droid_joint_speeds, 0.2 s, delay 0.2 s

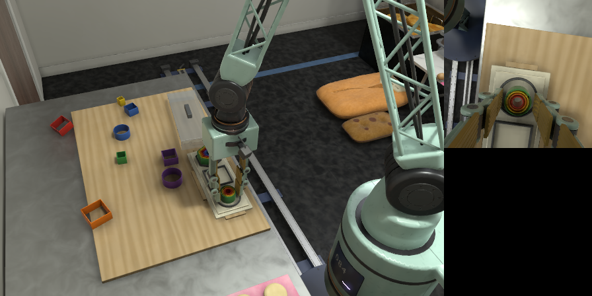R joints 35 20 143 0 17 55, 392 -254 63, 0 0 -100, 100 0 0, 54. Torso joints 23. Base. Camera 683 443 925, -27 -68 -68, -93 35 1

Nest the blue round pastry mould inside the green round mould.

[0.12, -0.02, -0.31, 0.00, 0.33, -0.12, 0.62, 0.000, 0.000, 0.000, 0.00]
